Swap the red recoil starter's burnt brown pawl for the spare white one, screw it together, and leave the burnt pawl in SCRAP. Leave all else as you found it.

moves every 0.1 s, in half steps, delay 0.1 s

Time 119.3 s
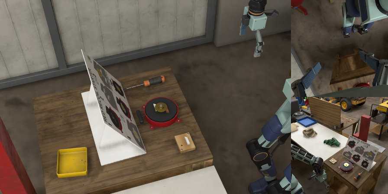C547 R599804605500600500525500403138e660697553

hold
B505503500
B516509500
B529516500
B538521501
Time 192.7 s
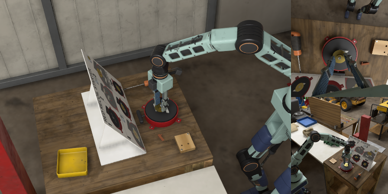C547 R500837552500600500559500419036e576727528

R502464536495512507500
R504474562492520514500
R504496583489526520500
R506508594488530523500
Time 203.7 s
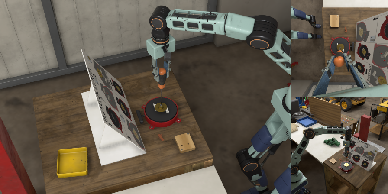C547 R500794554500600500427500432032e584720526

R493500500500384500500
R495502499498386501500
R495500496498384501500
R494498494500382500500
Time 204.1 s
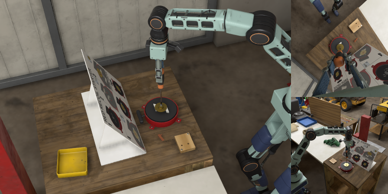C547 R499794554500600500506500400032e584719531

R494498494500384500500
R497498495500384500500e502498511
R500498496501384502500
R500500493500384500500
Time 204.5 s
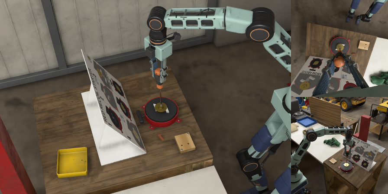C547 R498794552500600500581500441032e584719534

R500500493500384500500
R503500494500386500500
R506500494500384500500
R507500496500382500500
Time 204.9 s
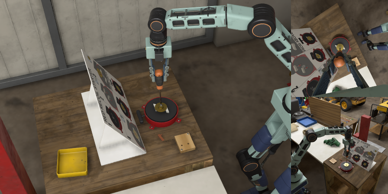C547 R499794551500600500594500535032e586718538

R505500497498386501500
R506498499497384499500
R507498500500392500500
R504500500500420500500
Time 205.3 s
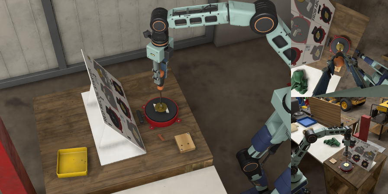C547 R500794550500600500545500589032e588716542

R504500500500448500500
R503502501500464500500e503502521
R501500502500474500500e502504536
hold
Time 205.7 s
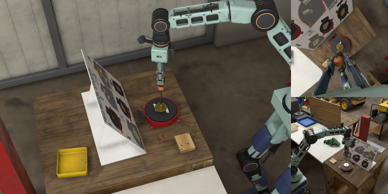C547 R501795550500600500515500599032e588717547

hold
R501500497500500500500
hold
hold
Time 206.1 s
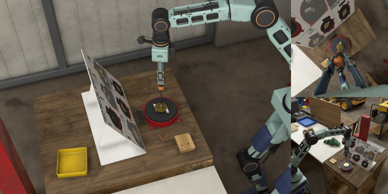C547 R501794551500600500514500599032e589717547

R499502498
R499506498
R500512500
R500516500500506500500
R499510498500538500500
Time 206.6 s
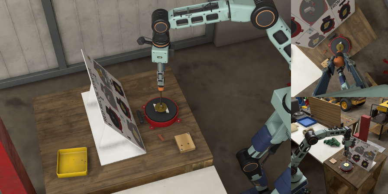C547 R500796550500600500516500599032e588717547

R496506498500574500500
R495506499500598500500
R493506500500608500500
R494506501500614500500
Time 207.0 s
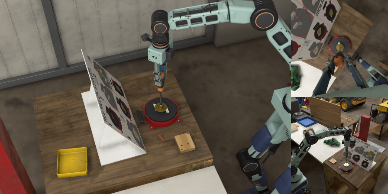C547 R500796550500600500566500575032e587717544

R492506502500616500500
R495506503500616500500
R496506505500616500500
R497506506500616500500
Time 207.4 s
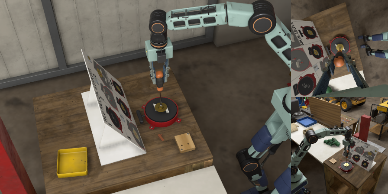C547 R498796551500600500600500499032e586718541

R497506506500616500500
R499506505500614500500
R500506504500614500500
R503508505500616500500
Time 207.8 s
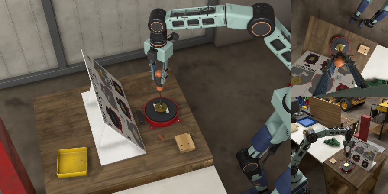C547 R498796553500600500556500417032e585718537

R503508505500616500500
R504508502500614500500
R504508502499616498500
R505508501499616498500
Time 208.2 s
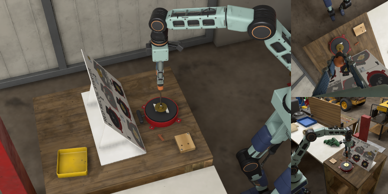C547 R499796554499600500484500401032e585718533

R506508499500614500500
R507508496502616499500
R505508497499614498500
R505508497499614498500
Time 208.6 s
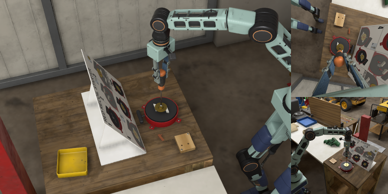C547 R501796553499600500415500448032e585718529

R506508494499614498500
R504508491499614498500
R502508492499616498500
R501508490499616498500e490514467
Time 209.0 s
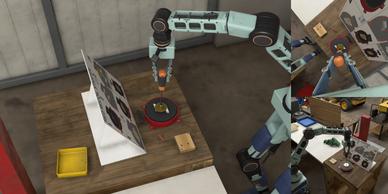C547 R501796553499600500405499531032e585719524

R499508491499614498500e490514467
R498508489499616498500
R497508490499612498500
R496508493499606498500
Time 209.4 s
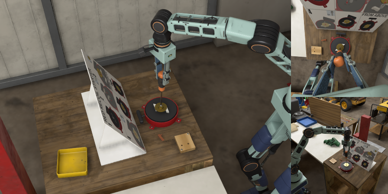C547 R501796551499600501461499592032e583721518

R496506493499592498500
R497498495499554498500
R501488497499514498500
R503486501497464499500
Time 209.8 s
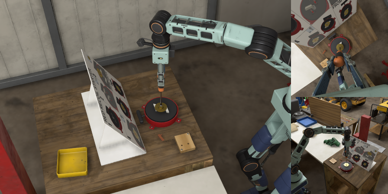C547 R500796550500600501513499599032e582723515

R505492504498424501500
R504498507498400501500
R503500505500392500500
R501498506501388502500
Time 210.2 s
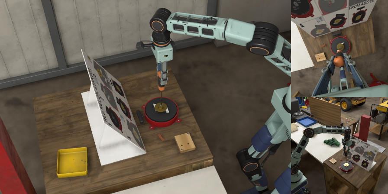C547 R501795551500600500455500589032e584720520

R501498506498386501500
R501498506498384501500
R498500508500384500500
R497500506500384500500
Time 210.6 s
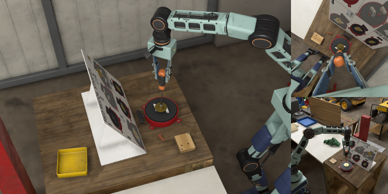C547 R501795553500600500403500522032e585718526

R496498505500386500500
R493498504498384501500
R492500502498384501500
R494502501500386500500
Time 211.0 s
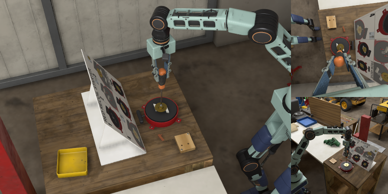C547 R500795554500600499427500432032e585718531

R493500500501384502500
R495498499501384502500
R494498497500384500500
R495498496500384500500
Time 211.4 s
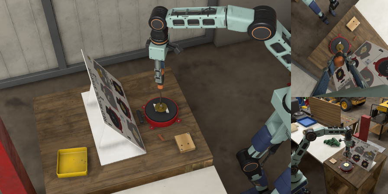C547 R499795553500600500496500400032e585718535

R497500495500384500500e499502510
R499500494500386500500
R498500492500386500500
R499500494500386500500
